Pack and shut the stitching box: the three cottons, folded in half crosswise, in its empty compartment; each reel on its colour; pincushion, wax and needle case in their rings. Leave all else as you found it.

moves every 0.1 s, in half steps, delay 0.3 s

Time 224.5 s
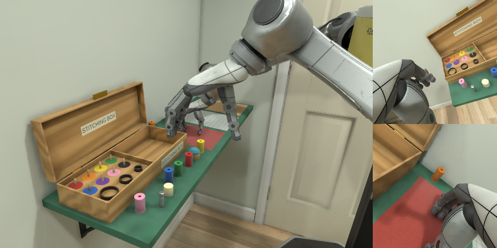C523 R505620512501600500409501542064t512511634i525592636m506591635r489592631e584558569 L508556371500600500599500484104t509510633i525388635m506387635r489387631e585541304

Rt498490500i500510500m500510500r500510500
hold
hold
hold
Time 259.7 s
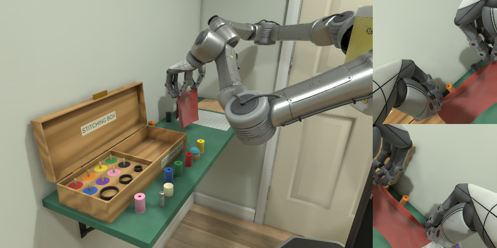C523 R506576529492600502404492528000t517540634i524552635m507553635r489551632e592527587 L492576496493600505582508444000t518451632i525437635m506440634r489443632e538560399

Rt502517494 Lt500490496
Rt502517494 Lt500490496
Rt502517494 Lt500490496
Rt502517494 Lt500490496
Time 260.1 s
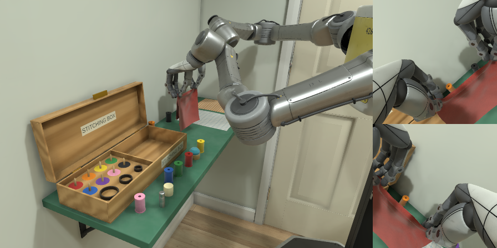C523 R506576529492600502404492528000t517540634i524552635m507553635r489551632e592527587 L492576496493600505582508444000t518451632i525438635m506441634r489443631e538560399

Rt502517494 Lt500490496
Rt502517494 Lt500490496
Rt502517494 Lt500490496
Rt502517494 Lt500490496
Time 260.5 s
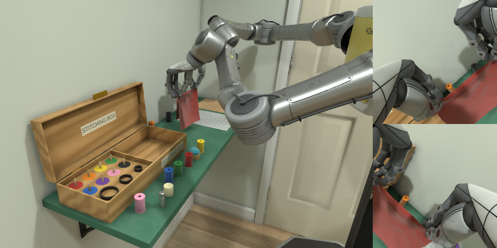C523 R506576529492600502404492528000t517540634i524552635m507553635r489551632e592527587 L492576496493600505582508444000t518451632i525438635m506441634r489443631e538560399

Rt502517494 Lt500490496
Rt502517494 Lt500490496
R501496496t502517494 L501496498502500501500t500490496
R498490493500500503500t502517494 L499490494502502504500t500490496
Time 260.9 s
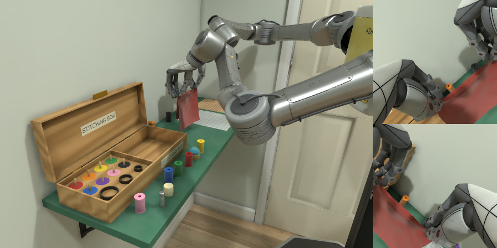C523 R506576529492600502404492528000t517540634i524552635m507553635r489551632e592527587 L492576496493600505582508444000t518451632i525438635m506441634r489443631e538560399

R494484491501498506500t502517494 L493482490502502504500t500490496
R491474486503496510500t502517494 L489474484504504505500t500490496
R486468482503494510500t502517494 L486470482507506508500t500490496
R481470475503494510500t502517494 L481470473508506509500t500490496
R477474467503496510500t502517494 L475474466506504509500t500490496
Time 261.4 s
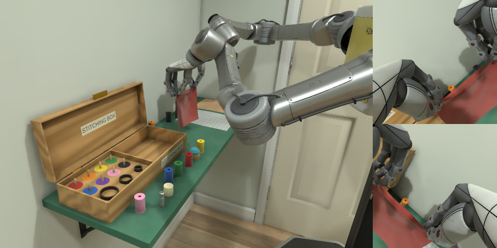C523 R504573527488599503404488526000t517540634i524552635m507553635r489551632e591526587 L490573495491599507581512443000t518451632i525438635m506441634r489443631e537559397

R473482459503498510500t502517494 L473482459507502508500t500490496
R471492455503498510500t502517494 L471490455507500508500t500490496
R470496454503500510500t502517494e461522468 L470496454505500506500t500490496
R471496453501500508500t502517494 L470498454505500506500t500490496
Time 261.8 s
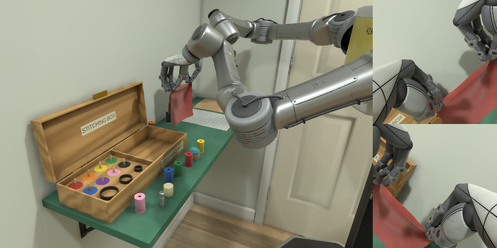C523 R499568521482598504404481523000t517540634i524552635m507552635r489551632e586525583 L485568488485598512578519441000t518451632i525438635m506441634r489443631e537559389

R471498453501500508500t502517494 L469498451505500506500t500490496
R471498453503500510500t502517494 L469498451505500506500t500490496
R471498453504500508500t502517494 L471498453505500506500t500490496e504498458
R471498453502500507500t502517494 L471498453505500506500t500490496e505498461
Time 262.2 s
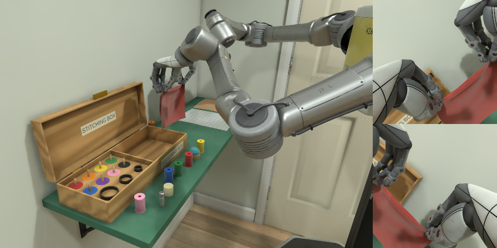C523 R492567512476597505406475522000t517540634i524552635m507552634r489551632e578529576 L478567479480597516577525442000t518451632i525438635m506441634r489443631e538560381

R471496453501500508500t502517494 L471498453505500506500t500490496
R471496455503500510500t502517494 L471498453505500506500t500490496
R471498455503500510500t502517494 L471498453505500506500t500490496
R471500455501500508500t502517494 L470500454505500506500t500490496
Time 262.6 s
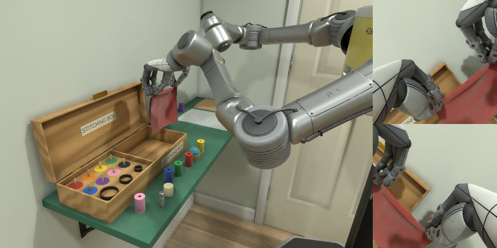C523 R485567502471595507407470522000t517540634i524552635m507552634r489551632e570530568 L471567469476595519576531443000t518451632i525438635m506441634r489443631e539561372

R470502457502500511500t502517494 L467502457506500509500t500490496
R466506462502500514500t502517494 L466506462507500510500t500490496
R465512466503500515500t502517494 L465514466509498512500t500490496
R465520473504500518500t502518494e481510465 L463520472509500514500t500490496
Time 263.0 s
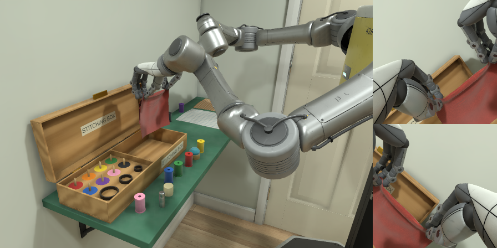C523 R477568493465593509409464521000t517540634i524551635m507552634r489551632e564532559 L463567460471593523574537444000t518451632i525438635m506441634r489443631e542562365

R466526479504500518500t502518494e476472469 L464526478511500516500t500490496
R466530482504498518500t502518494e468430466 L465530483512500514500t500490496
R468534493503498515500t502518494e466412456 L469536491510500513500t500490496
R473536502503500512500t502518494e470418454 L473538499509500512500t500490496
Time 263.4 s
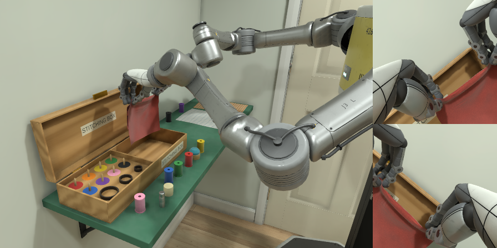C523 R469572487454588511414453520000t517540634i524551635m507552635r489551632e559531552 L455571454462588529570547447000t518451632i525438635m506441634r489443631e546566361

R480532510501500508500t502518494e477438455 L478536506506498509500t500490496
R486526509501500506500t502518494m499496498e480462460 L486528509504498505500t500490496
R491518508t502518493e487480470 L492520507502500504500t500490496
R496512505500500503500t502518493m500496498e490490477 L496514505t500490496
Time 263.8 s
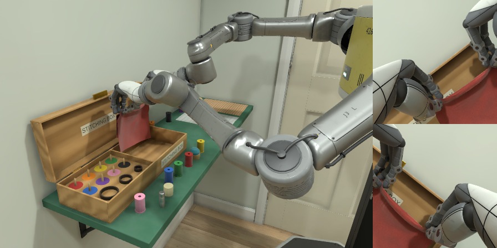C523 R462580486446583513419444519000t517540634i524552635m507553635r489551632e553515543 L448579453456583534566556450000t518451632i525438635m506441634r489443631e549572364

Rt502518493 Lt500490496
Rt502518494 Lt500490496
Rt502518494 Lt500490496
Rt502518494 Lt500490496
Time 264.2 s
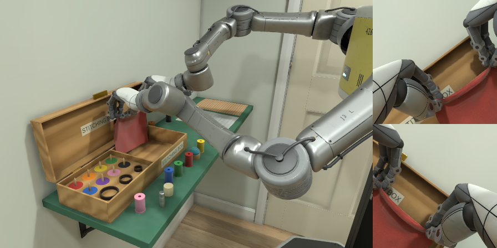C523 R460583487444582513420442518000t517540634i524551635m506552635r489551632e551510539 L446583455455582535565557450000t518451632i525438635m506441634r489443631e550574367

R502498501t502518493 Lt500490496
Rt502518493 Lt500490496
R503498502t502518493 Lt500490496
Rt502518494 L503498502t500490496
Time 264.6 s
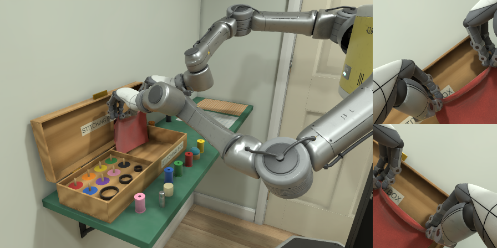C523 R460583487444582513420443518000t517540634i524552635m507552635r489551632e551511539 L446583454455582535565557450000t518451632i525438635m506441634r489443631e550574367

R503498502t502518494 Lt500490496
Rt502518494 Lt500490496
Rt502518493 L502496501t500490496
Rt502518493 Lt500490496
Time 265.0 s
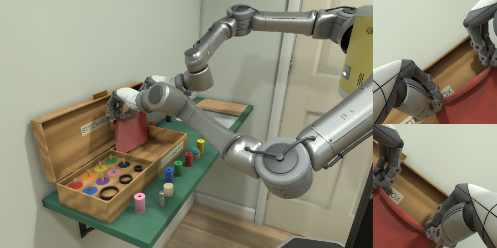C523 R460583488444582513420443518000t517540634i524552635m507552635r489551632e551511539 L446583455455582535565557450000t518451632i525438635m506441634r489443631e550574367

Rt502518493 Lt500490496
Rt502518494 Lt500490496
Rt502518494 Lt500490496
Rt502518494 Lt500490496
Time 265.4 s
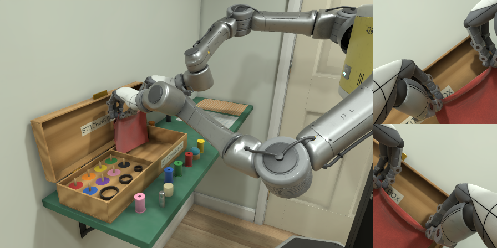C523 R460583488444582513420443518000t517540634i524551635m507552635r489551632e551511539 L446583455455582535565557450000t518451632i525438635m506441634r489443631e549574367

Rt502518493 Lt500490496
R503502502t502518493 L503502500t500490496
R504506501500502497500t502518493 L504506501t500490496
R504512501t502518494 L504512501498500499500t500490496
R506516499500500497500t502518494 L504516501498500496500t500490496
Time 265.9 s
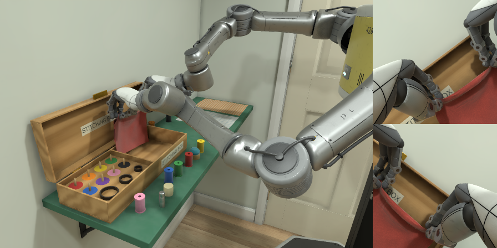C523 R460583488444582513420443518000t517540634i524551635m507552635r489551632e551511539 L446583455455582535565557450000t518451632i525438635m506441634r489443631e550574367

R510520497499498494500t502518494 L508520499496500495500t500490496
R512520497498500493500t502518493 L514520498496500495500t500490496
R519518495498500493500t502518493 L519518495495500494500t500490496
R522514491499500492500t502518493 L523514493495500494500t500490496
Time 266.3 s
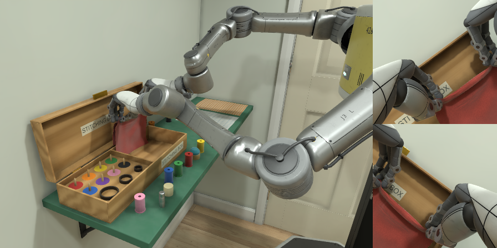C523 R461587488447584513418445519000t517540635i524552635m507552635r489551632e551512539 L447587455457584534567555450000t518451632i525438635m506441634r489443631e550575367

R522514491499500492500t502518494 L523514493495500494500t500490496
R522516491497500490500t502518494 L522516491493500492500t500490496
R520518493497500490500t502518494 L520518493493500492500t500490496
R520518493497500490500t502518494 L519518495493500492500t500490496
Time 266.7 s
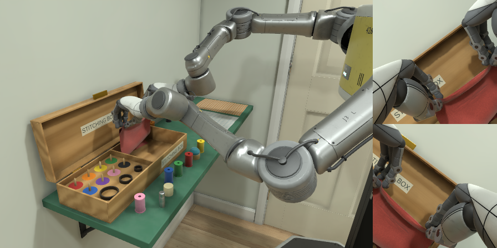C523 R465591486452587512416450520000t517540634i524552635m507552635r489551632e551513539 L451591453460587531569550448000t518451632i525438635m506441634r489443631e552575365

R520518493497500490500t502518494 L520516493494500491500t500490496
R520518493497500490500t502518493 L520516493494500491500t500490496
R518514493497500490500t502518493 L518514493493500492500t500490496
R515512494499500492500t502518494 L515512497495500494500t500490496
